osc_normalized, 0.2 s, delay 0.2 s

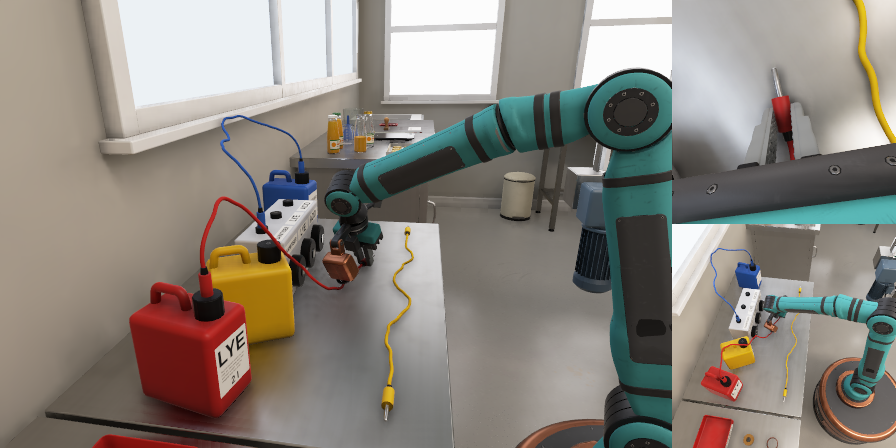R 704 -68 16, 2 -43 -90, -100 -3 -1, 16. Camera 180 866 497, 52 -79 -34, -84 -54 -2

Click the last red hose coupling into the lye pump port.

[-0.003, 0.013, 0.059, 0.000, 0.000, 0.000, 1.00]
